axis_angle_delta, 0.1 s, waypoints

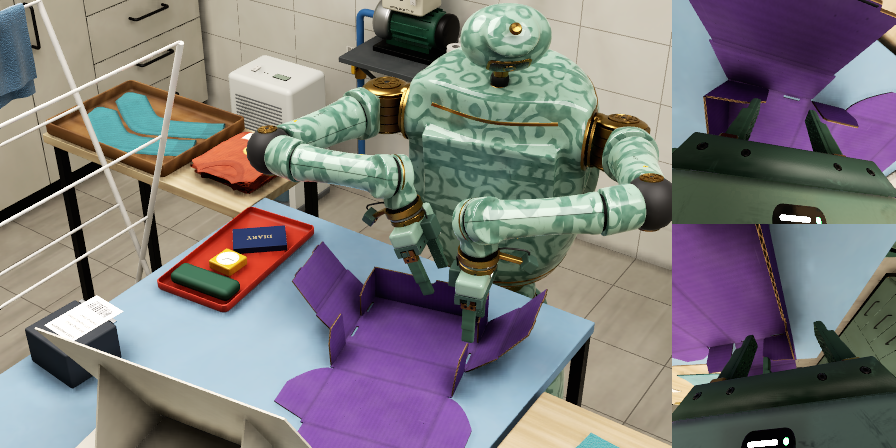R 454 -9 87, -1 42 -91, -100 -4 -1, 80. L 544 95 72, 0 -1 -100, 100 5 0, 64. Base. Camera 1926 470 1186, -77 -35 -54, -40 92 -2

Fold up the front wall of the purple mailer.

right position: -0.3 1.0 -2.4; rotation: 0.37 0.65 0.67 0.6
left position: 0.0 0.1 -0.4; rotation: 0.05 -0.96 -0.27 0.7; gripper: 6.4
base: 0.0 0.0 0.0
